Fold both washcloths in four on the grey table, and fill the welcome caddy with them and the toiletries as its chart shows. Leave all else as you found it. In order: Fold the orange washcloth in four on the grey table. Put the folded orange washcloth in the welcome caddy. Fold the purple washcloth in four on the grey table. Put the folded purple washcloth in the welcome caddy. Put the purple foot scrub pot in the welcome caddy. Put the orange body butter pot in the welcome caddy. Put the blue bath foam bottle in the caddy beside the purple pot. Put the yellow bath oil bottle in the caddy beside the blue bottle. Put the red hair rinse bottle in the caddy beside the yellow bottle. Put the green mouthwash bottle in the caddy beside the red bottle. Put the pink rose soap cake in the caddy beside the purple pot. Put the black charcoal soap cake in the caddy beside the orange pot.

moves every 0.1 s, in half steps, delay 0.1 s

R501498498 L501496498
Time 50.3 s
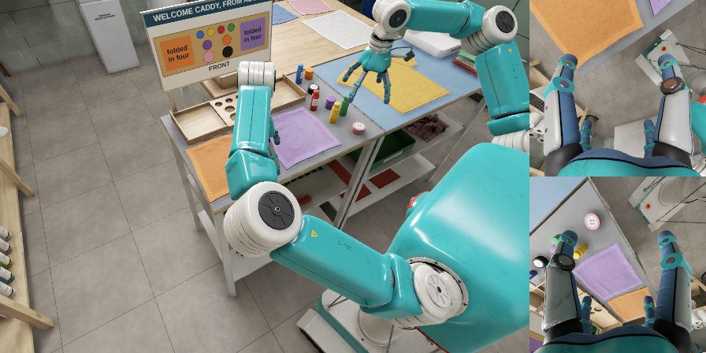C551 R579629439501600500427500432126t500427623i572500623m500572623r428500623e649589445 L499637378499600499573501568126t500573623i573500623m500427623r427500623e502598307

B496500501
L502498499 B487500505
B475500511
R506492494 B463500516
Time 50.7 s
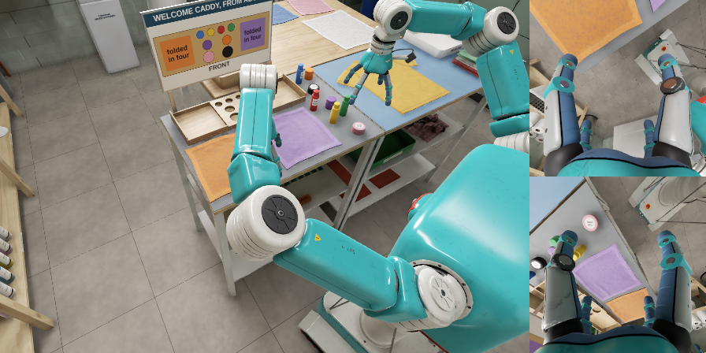C551 R581630436501600499427500432126t500427623i572500623m500572623r428500623e651589443 L501638375500600499573501568126t500573623i573500623m500427623r427500623e504598305

B453500521
R503496497 L503496495 B445500526
R501498498 B439500529
B436500531
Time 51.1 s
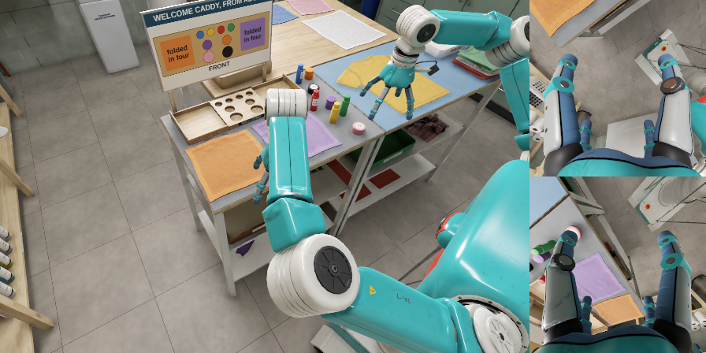C551 R591629418501600500431500428126t500427623i572500623m500572623r428500623e659589431 L514637353499600499569501572126t500573623i573500623m500427623r427500623e519598286

B436501533
B439501534
R500498500 B445501536
B453501535
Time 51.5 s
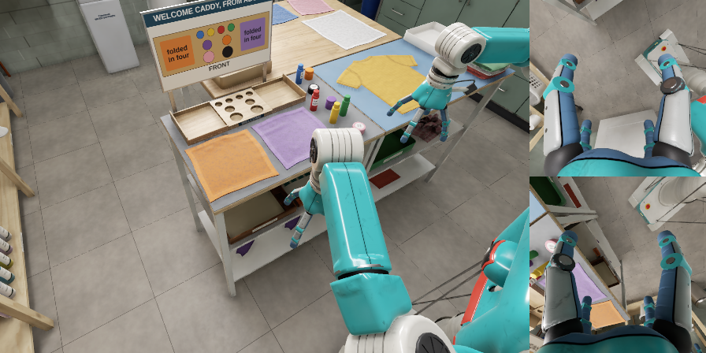C551 R606629397501600500435500424126t500427623i572500623m500572623r428500623e673589414 L533637328499600499565501576126t500573623i573500623m500427623r427500623e541598261

B463502533
B475502530
B488502527
B501503524
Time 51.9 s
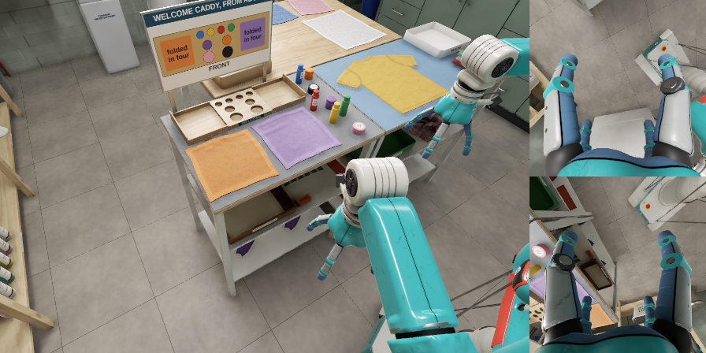C551 R613629386500600500438500422126t500427623i572500623m500572623r428500623e681589404 L543637314499600499562501578126t500573623i573500623m500427623r427500623e555598246

B513504524
B524504526
L498498501 B534505527
B544506530
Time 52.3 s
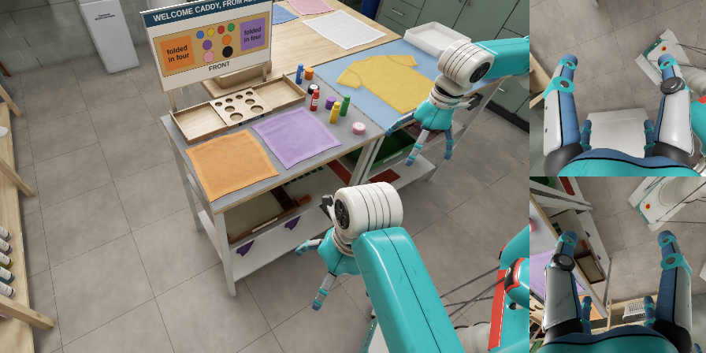C551 R599629382500600500446500416126t500427623i572500623m500572623r428500623e665589407 L537637303499600499554501584126t500573623i573500623m500427623r427500623e557598236

B552507539
B559508546
R498498499 B564509551
L499498498 B567510554
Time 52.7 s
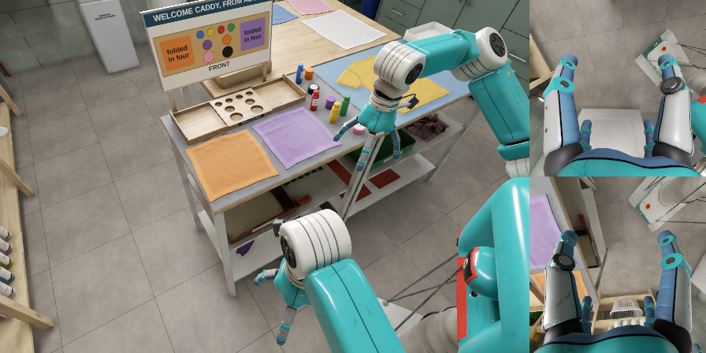C551 R561629378501600500463500407126t500427623i572500623m500572623r428500623e627589414 L515637289499600499537501593126t500573623i573500623m500427623r427500623e549598228

B569512556
R499498498 B569514554
B566515551
B561516546
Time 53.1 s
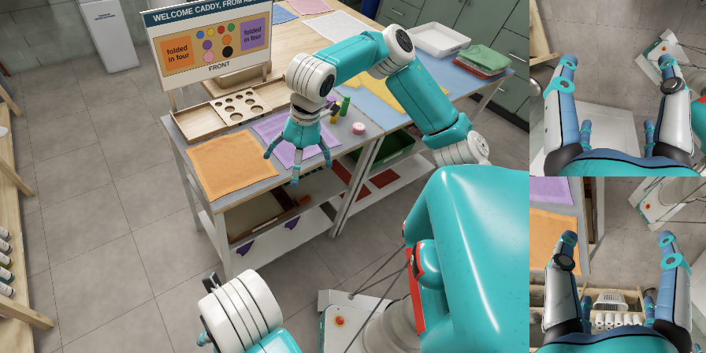C551 R518629366501600500486500401126t500427623i572500623m500572623r428500623e575589416 L494637268500600499515501599126t500573623i573500623m500427623r427500623e541598217

B556518538
B548519529
B539520519
L504496501 B529522508
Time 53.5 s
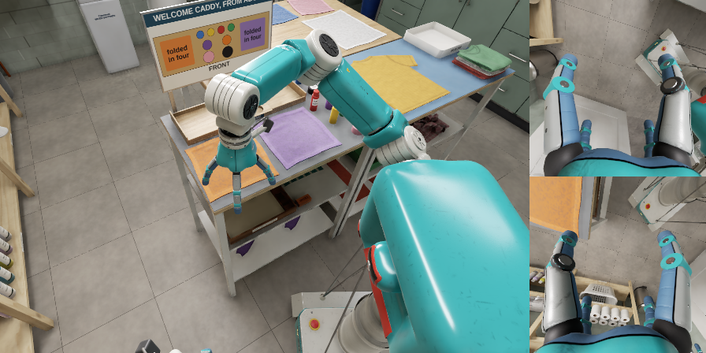C551 R487629350501600500503500400126t500427623i572500623m500572623r428500623e532589408 L480638250500600499497501600126t500573623i573500623m500427623r427500623e536598206

L505494503 B518523496
R507496502
B502524473
B503523477
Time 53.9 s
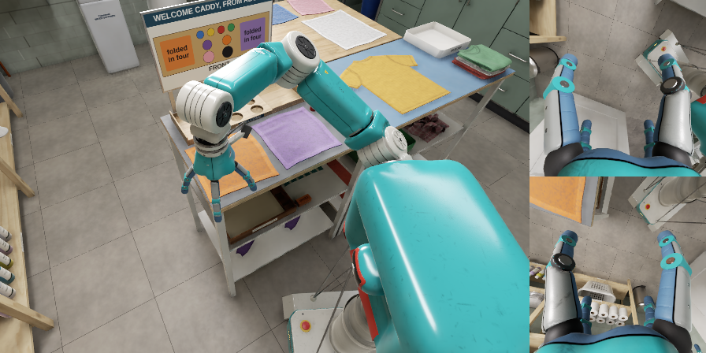C551 R480629348501600501504501400126t500427623i572500623m500572623r428500623e520589405 L474637248500600499496501600126t500573623i573500623m500427623r427500623e532598204

B506522472
R497500497 L497502497 B508522456
L502498506 B510521439
R506494506 L504494507 B513519429
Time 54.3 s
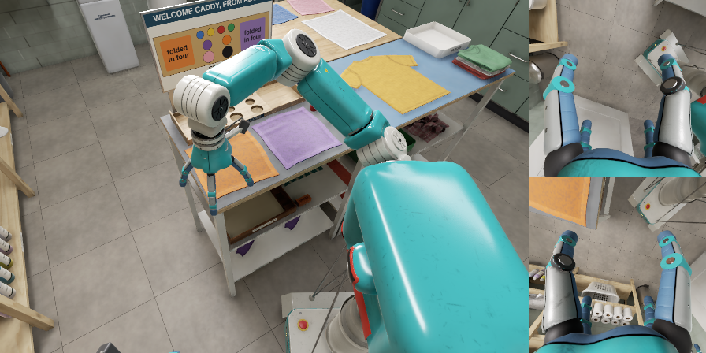C551 R478629352501600500500500400126t500427623i572500623m500572623r428500623e520589408 L468637253500600499500501600126t500573623i573500623m500427623r427500623e524598206

B516517420
B518515410
R499500504 B520512401
L501496504 B522509399
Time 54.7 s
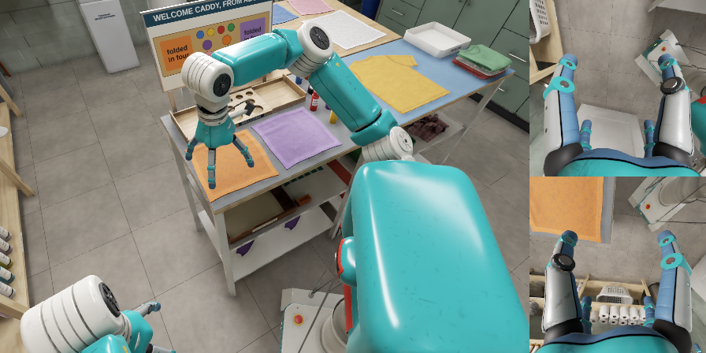C551 R479629370501600500484500401126t500427623i572500623m500572623r428500623e528589417 L452637273500600499516501599126t500573623i573500623m500427623r427500623e502598217

B523505396
B525502394
L502498501500502500500 B527499397
B528495404
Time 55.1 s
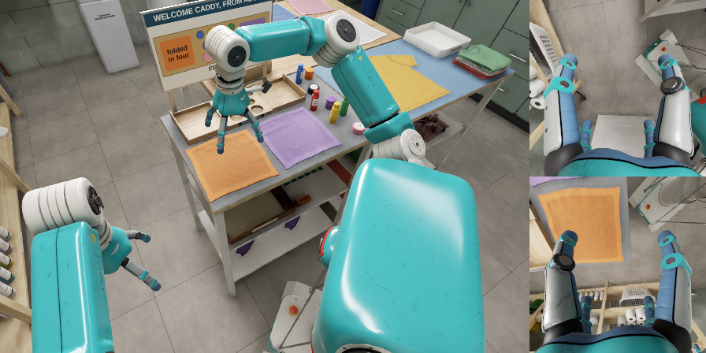C551 R486629395501600500459500409126t500427623i572500623m500572623r428500623e545589428 L436637308499600499541501591126t500573623i573500623m500427623r427500623e470598240

R500498500 L500498500500500500500 B528492410
B528488422
B528485439
R499498496 L499498496 B526482452
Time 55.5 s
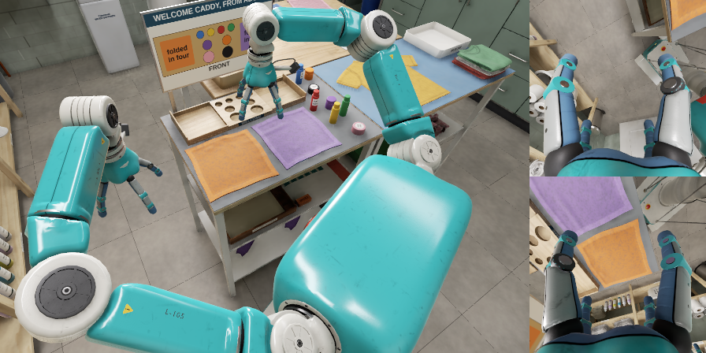C551 R501629419500600500436500423126t500427623i572500623m500572623r428500623e570589434 L430637349499600499564501577126t500573623i573500623m500427623r427500623e441598279

R497498497 B524480456
L502498499 B521478461
B517476467
B513474475
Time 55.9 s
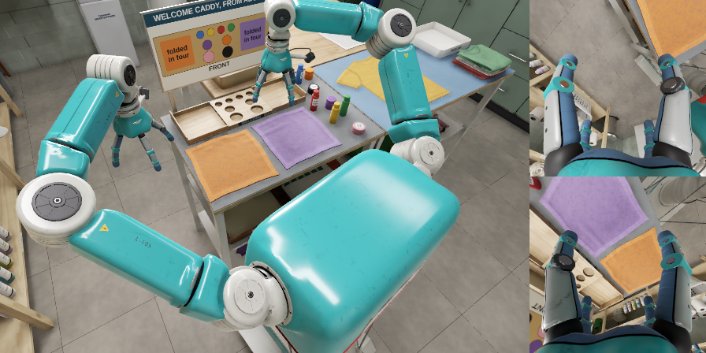C551 R512629436501600500422500437126t500427623i572500623m500572623r428500623e583589438 L428637381499600499578501562126t500573623i573500623m500427623r427500623e426598310

R501496498 L501496496 B510472483
B507470491
B504469499
R501496496 B502468509
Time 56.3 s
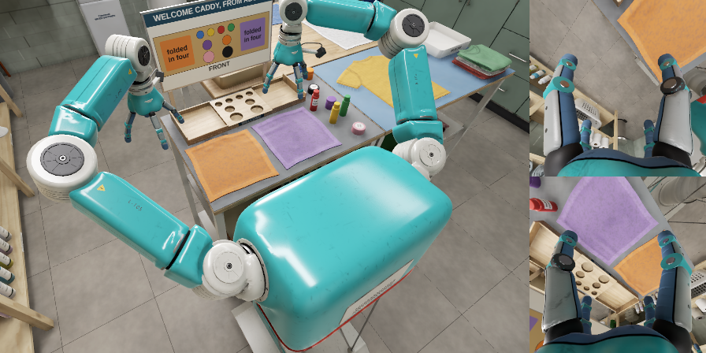C551 R521629445501600500415500448126t500427623i572500623m500572623r428500623e591589438 L431637402499600499586501552126t500573623i573500623m500427623r427500623e420598331

hold
hold
hold
hold
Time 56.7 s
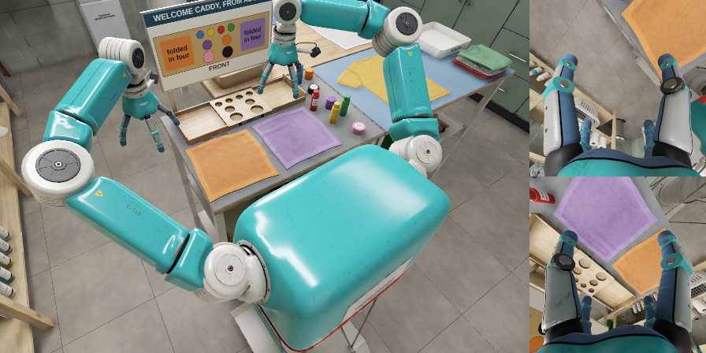C551 R517629444501600500417500445126t500427623i572500623m500572623r428500623e588589440 L428637398499600500584501555126t500573623i573500623m500427623r427500623e420598328

hold
hold
hold
hold
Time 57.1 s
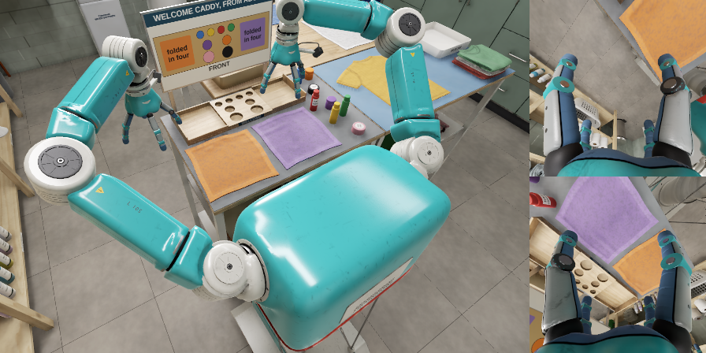C551 R519629445501600500416500446126t500427623i572500623m500572623r428500623e589589439 L430637399499600500584501554126t500573623i573500623m500427623r427500623e420598329

hold
hold
B502500499
B511500496
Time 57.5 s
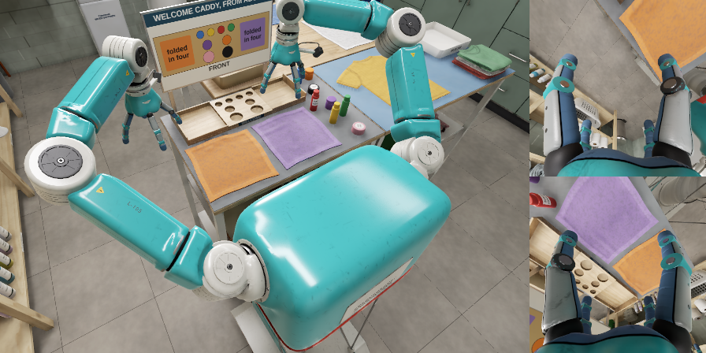C551 R519629445501600500416500446126t500427623i572500623m500572623r428500623e589589439 L430637400499600500584501554126t500573623i573500623m500427623r427500623e420598329

R500498500 B521500490
B524500490
B517500506
hold
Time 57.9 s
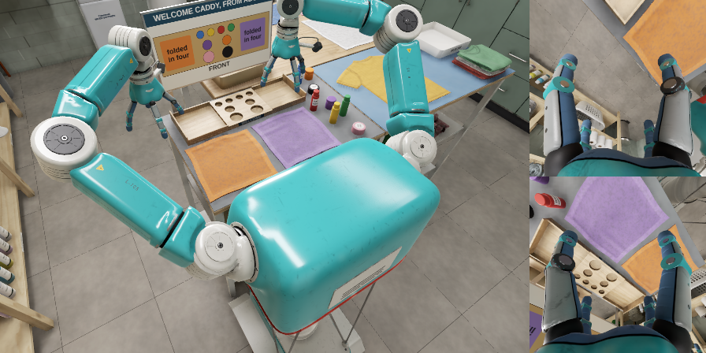C551 R519630455501600499414500449126t500427623i572500623m500572623r428500623e589589444 L428638412499600499586501550126t500573623i573500623m500427623r427500623e416598341

hold
hold
hold
hold
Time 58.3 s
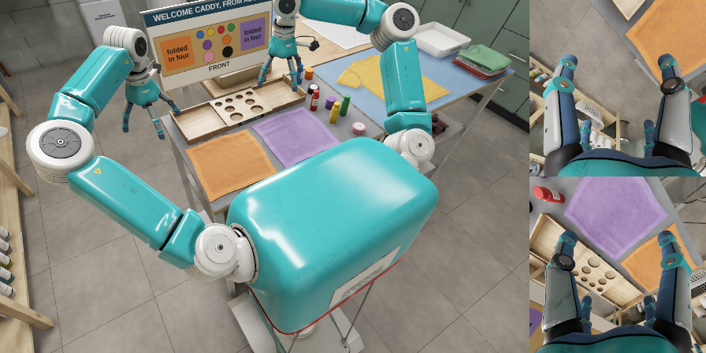C551 R517629453500600500415500448126t500427623i572500623m500572623r428500623e587589446 L427637410499600500586501552126t500573623i573500623m500427623r427500623e415598340

hold
hold
hold
R499498498t500501500i499500500m500499500r501500500 L501498498t500499500i499500500m500501500r501500500 B500500500
